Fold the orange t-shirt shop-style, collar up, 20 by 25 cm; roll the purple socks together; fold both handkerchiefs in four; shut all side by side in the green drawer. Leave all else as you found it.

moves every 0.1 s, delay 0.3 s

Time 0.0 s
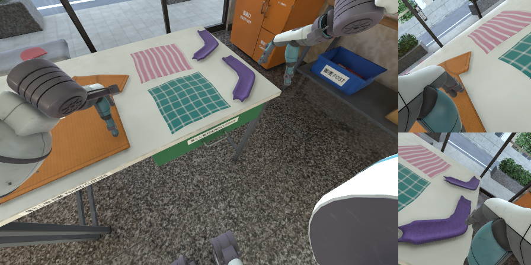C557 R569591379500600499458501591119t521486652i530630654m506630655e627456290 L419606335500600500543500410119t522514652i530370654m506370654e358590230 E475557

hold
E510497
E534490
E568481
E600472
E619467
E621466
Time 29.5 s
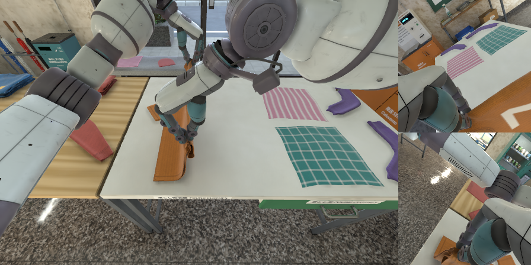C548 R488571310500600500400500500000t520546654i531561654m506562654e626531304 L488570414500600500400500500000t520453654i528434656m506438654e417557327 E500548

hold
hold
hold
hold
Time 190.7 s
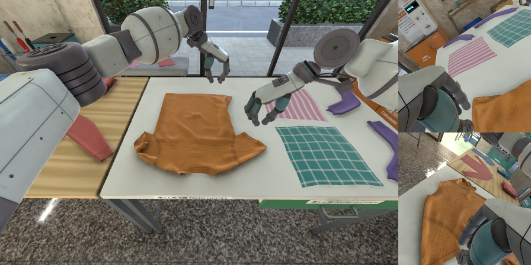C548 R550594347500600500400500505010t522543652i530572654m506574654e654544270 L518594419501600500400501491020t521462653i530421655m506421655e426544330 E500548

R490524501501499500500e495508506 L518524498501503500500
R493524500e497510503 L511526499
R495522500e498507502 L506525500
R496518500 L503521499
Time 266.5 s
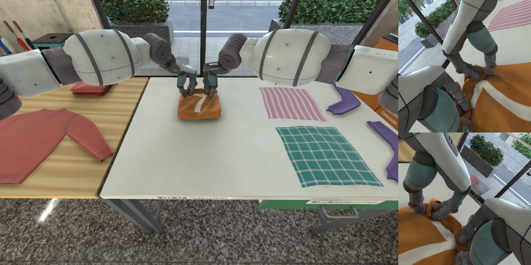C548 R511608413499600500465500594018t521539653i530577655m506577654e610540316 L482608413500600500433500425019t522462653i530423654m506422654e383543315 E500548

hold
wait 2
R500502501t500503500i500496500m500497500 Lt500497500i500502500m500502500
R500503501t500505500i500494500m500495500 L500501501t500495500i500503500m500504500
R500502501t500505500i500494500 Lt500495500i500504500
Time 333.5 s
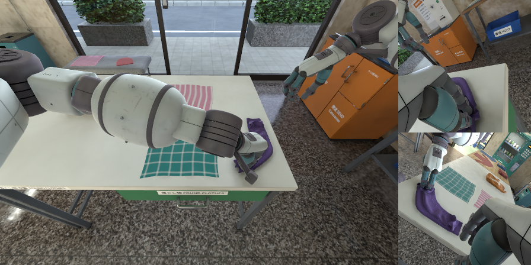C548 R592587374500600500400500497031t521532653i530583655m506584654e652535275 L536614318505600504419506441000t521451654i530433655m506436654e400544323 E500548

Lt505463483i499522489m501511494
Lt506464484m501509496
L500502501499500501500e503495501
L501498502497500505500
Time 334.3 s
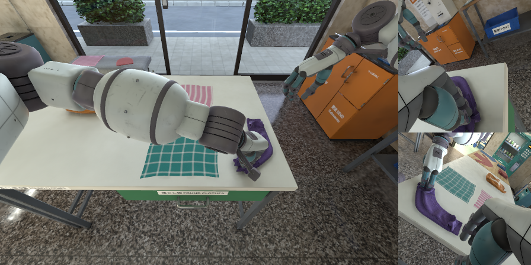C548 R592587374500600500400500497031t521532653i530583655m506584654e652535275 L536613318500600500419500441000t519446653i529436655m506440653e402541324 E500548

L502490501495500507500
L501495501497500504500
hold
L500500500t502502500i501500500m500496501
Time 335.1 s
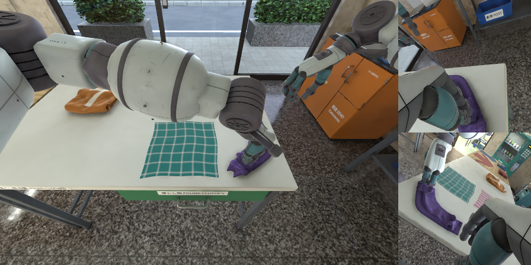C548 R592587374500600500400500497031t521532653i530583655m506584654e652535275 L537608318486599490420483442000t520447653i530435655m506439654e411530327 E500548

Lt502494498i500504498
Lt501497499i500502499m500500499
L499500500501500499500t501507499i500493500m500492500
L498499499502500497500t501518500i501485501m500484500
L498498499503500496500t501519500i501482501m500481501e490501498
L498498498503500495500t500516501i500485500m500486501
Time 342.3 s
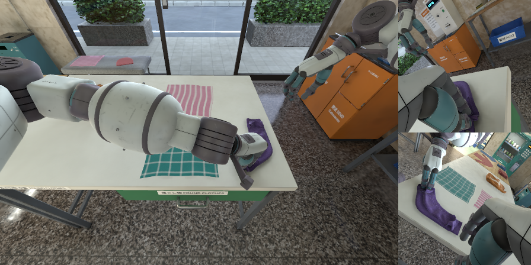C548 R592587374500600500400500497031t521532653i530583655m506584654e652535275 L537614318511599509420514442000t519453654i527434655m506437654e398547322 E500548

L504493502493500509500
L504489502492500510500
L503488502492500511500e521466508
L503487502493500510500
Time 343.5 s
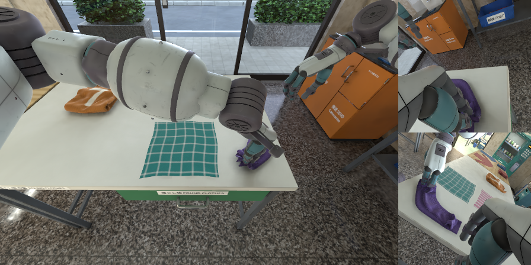C548 R592586374500600500400500497031t521532653i530583655m506584654e652535274 L538607319489599492420486442000t520453654i530436655m506438653e411528327 E500548

L506496504494500508500
L507496505493500510500
L508495506492500511500
L508495506492500511500e529488504
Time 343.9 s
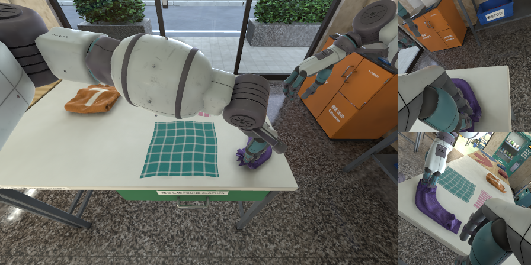C548 R592586374500600500400500497031t521532653i530583655m506584654e652535275 L539607320485598489420482442000t520453654i530436655m506438653e413527327 E500548

L509495506492500511500
L509497506492500511500
L509499506492500511500
L510501507492500511500
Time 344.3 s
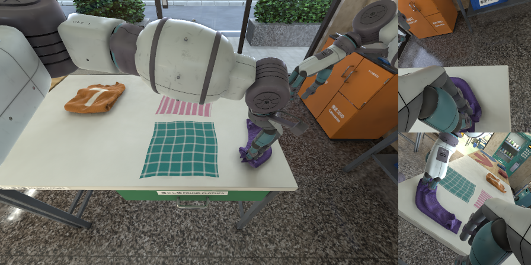C548 R592587374500600500400500497031t521532653i530583655m506584654e652535274 L541605321470593478425463445000t520453654i530436655m506438653e424523329 E500548

L511502507492500512500
L511503508493500512500
L511504508493500511500
L511506508492500511500
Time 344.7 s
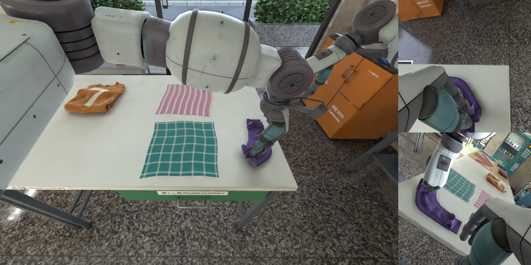C548 R592587374500600500400500497031t521532653i530583655m506584654e652535275 L545604324456584467432445451000t520453654i530436655m506438653e438522331 E500548

L510508507493500510500e532515499
L510508506494500509500e529524499
L508507505495501508500e522525498
L506506504496501506500e518519498
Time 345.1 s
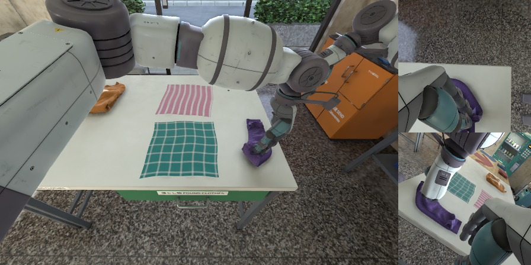C548 R592587374500600500400500497031t521532653i530583655m506584654e652535275 L549605327443570458443429459000t520453654i530436655m506438653e453525331 E500548

L503503502e510509499
L500502501500500501500
hold
hold
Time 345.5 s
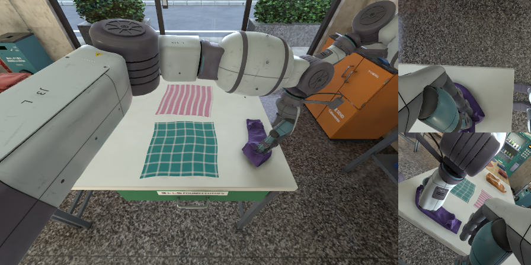C548 R592587374500600500400500497031t521532653i530583655m506584654e652535274 L552607329435560453451420465000t520453654i530436655m506438653e463535330 E500548

hold
L502503501e503507500
L503505502e504512500
L502505501
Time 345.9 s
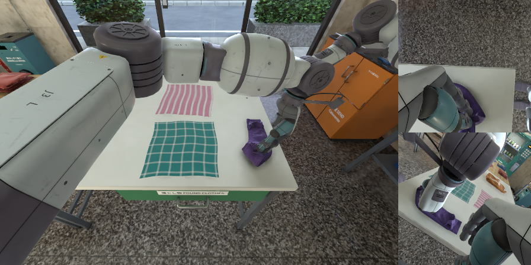C548 R592586374500600500400500497031t521532653i530583655m506584654e652535275 L552608329435559453452419465000t520453654i530436655m506438653e464535330 E500548

hold
hold
hold
L501499500i498523489e502505500
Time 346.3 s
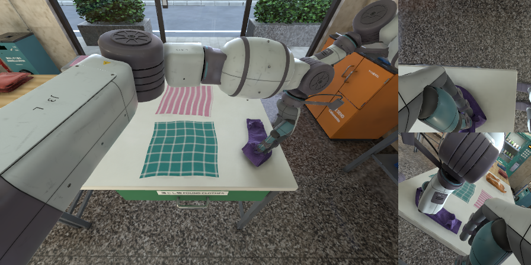C548 R592586374500600500400500497031t521532653i530583655m506584654e652535274 L552609329435559453452419465000t520453654i530436655m506438653e464538330 E500548

L502499501t504474490i499512495m500503498e501509499
L503499502t502494496i499498498m500492500e502511499
L503498502t501508499i499487499m500485501e502509499
L503497502t502512500i499487499m500485501e503505500
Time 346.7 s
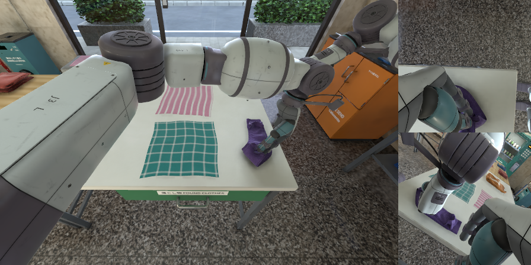C548 R592586374500600500400500497031t521532653i530583655m506584654e652535275 L553609330435559453452419465000t520453654i530436655m506438653e464539330 E500548

L503496503501500499500t502514501i500487499
L504495503502500498500t500506501i500494501m500497501
L505493504502500498500t500501500i500499500
L506491504502500496500
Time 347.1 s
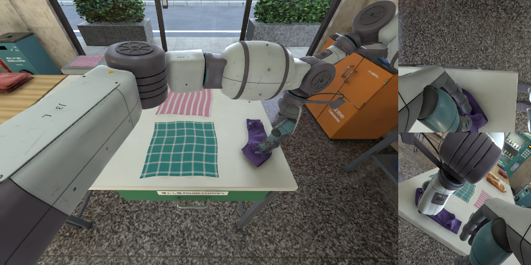C548 R592587374500600500400500497031t521532653i530583655m506584654e652535274 L554608330435559453452419465011t521457652i530426654m506425654e465542330 E500548

L507489504504500494500i500502500
L505485504506500492500t500499500
L503483502507500491500
L501488501504500494500
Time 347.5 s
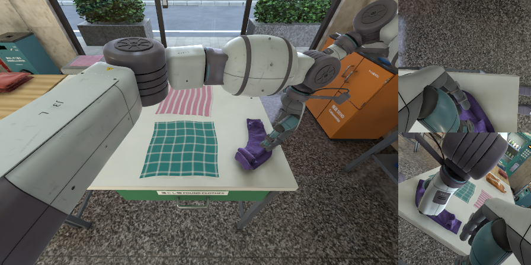C548 R592586374500600500400500497031t521532653i530583655m506584654e652534274 L556605332437563454449422463021t522463653i530421654m506422655e465541330 E500548

L500496500501500497500
hold
hold
hold
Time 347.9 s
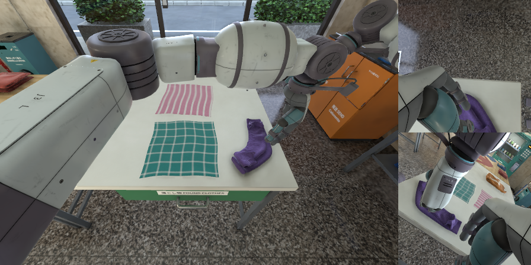C548 R592586374500600500400500497031t521532653i530583655m506584654e652535275 L558599333445573460441432457020t522462653i530422655m506422655e460537331 E500548

hold
hold
L497498498502500498500t500504500i500496500m500496499
L494495496504500495500t500507500i500493500m500493499
L491492495506500491500t500510500i500490500m500491500
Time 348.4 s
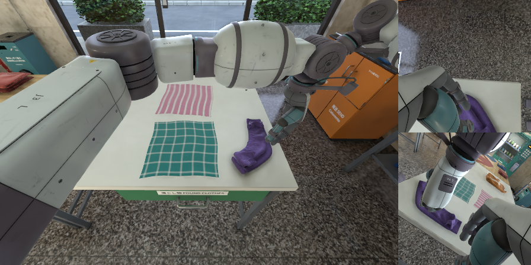C548 R592586374500600500400500497031t521532653i530583655m506584654e652535274 L558599333445573460440432457020t522462653i530422655m506422655e459538331 E500548

L490491493507500489500i500493500e468494502
L488491492508500489500
L488491491509500488500t500501500
L488494491508500488500
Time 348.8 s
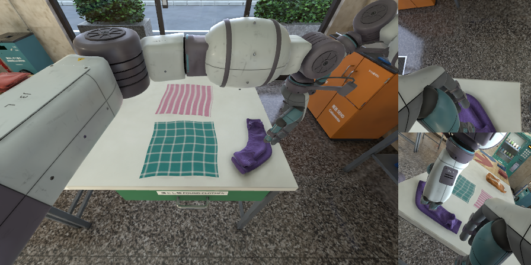C548 R592586374500600500400500497031t521532653i530583655m506584654e652535274 L556598332451579464436439454032t522468653i530416655m506415654e452537331 E500548

L487496491508500488500
L487499491508500488500
L487501490508500488500
L487502490508500488500
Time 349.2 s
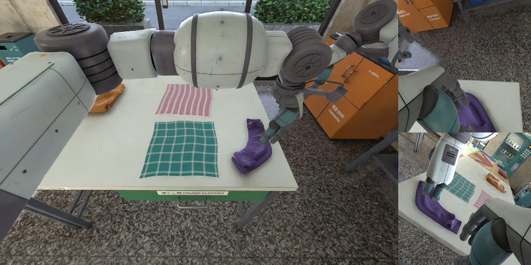C548 R592586374500600500400500497031t521532653i530583655m506584654e652535274 L552595329465591476427458447040t522472653i530412655m506412655e437535331 E500548

L487502491508500488500
L487502491507500489500e468511492
L489502492507500490500e472510492
L492502494505500492500e478510493
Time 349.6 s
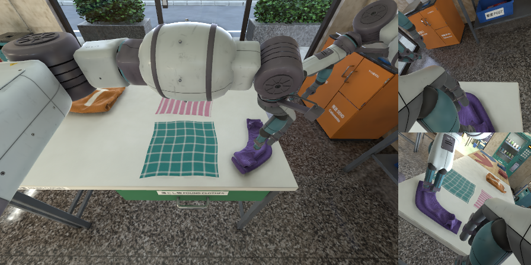C548 R592586374500600500400500497031t521532653i530583655m506584654e652535274 L547595325482598488421479443040t522472653i530412655m506412655e421539329 E500548

L494502495504500494500e484510494
L497501498e491505497
L499501499e498502499
Le499501500
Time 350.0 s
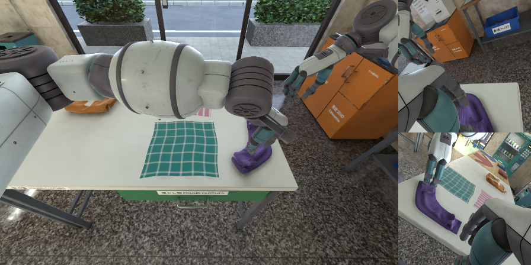C548 R592586374500600500400500497031t521532653i530583655m506584654e652535275 L543596323497600498419497442040t522472653i530412655m506412655e409544326 E500548

hold
Lt500498500i500502500m500502500
L498502499500500499500t500495500i500505500m500505500
L495506497501500498500t500492499i500505499m500503499
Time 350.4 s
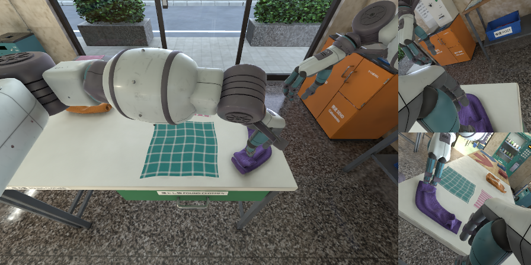C548 R592587374500600500400500497031t521532653i530583655m506584654e652535275 L542597322500600500419500442040t522472653i530412655m506412655e407546325 E500548

L493510495t499500500i500501500m500501500
L492511493502500498500t500501500i500501500m500501500
L492512494502500497500t501492498i500506499m500504499
L492514494502500497500t500500501i500501500m500501500e487512494
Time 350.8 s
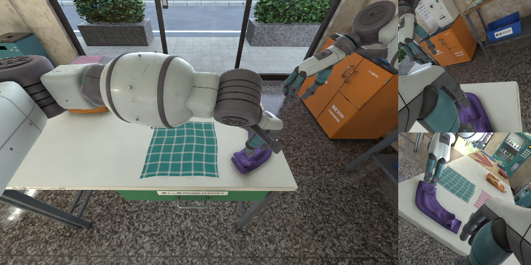C548 R592587374500600500400500497031t521532653i530583655m506584654e652535275 L541598321502600501419502441030t522467653i530416654m506416654e405547325 E500548

L494515496502500497500t500497500i500502500m500501500
L496515497502500497500t499504501i500497501m500499501
L497512498502500498500
L498509499501500498500
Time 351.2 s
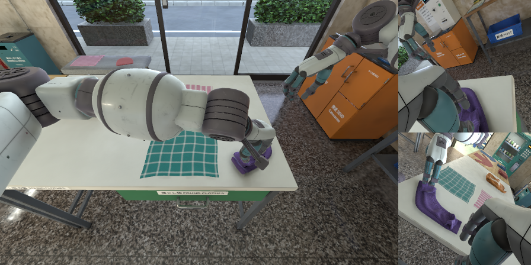C548 R592587374500600500400500497031t521532653i530583655m506584654e652535275 L538604319505600504419507441026t522465653i530419654m506418654e400552322 E500548

hold
hold
hold
hold
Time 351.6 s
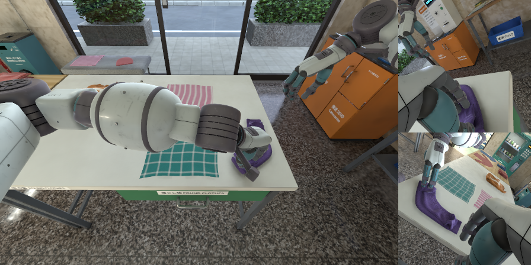C548 R592586374500600500400500497031t521532653i530583655m506584654e652535275 L537608318509599506419511442030t521467653i530417655m506417655e397558320 E500548

L498500498501500500500t500501500i500499500m500498500
L496499497502500499500t500505500i500495500m500495500
L493499495502500497500t500507500i500493500m500493500
L492499494502500497500
L493503495501500498500
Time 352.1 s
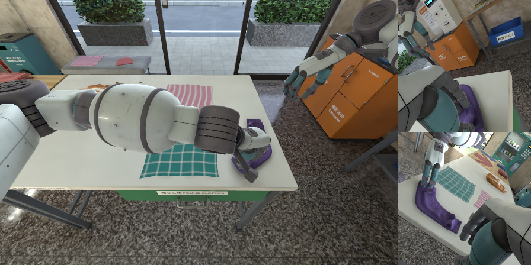C548 R592587374500600500400500497031t521532653i530583655m506584654e652535274 L536608318509599507419511442031t521468653i530416655m506416655e396558320 E500548

L496508497
L498511499e497505497
L499511500e499504498
L500508500e499504499
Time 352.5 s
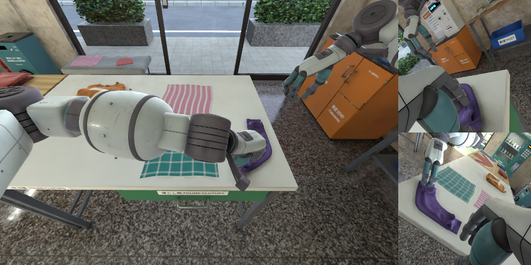C548 R592586374500600500400500497031t521532653i530583655m506584654e652535275 L534609316513599509420516442044t521474653i530410655m506410655e392561317 E500548

L500506500e500504499
Le500501500
L500501500
hold
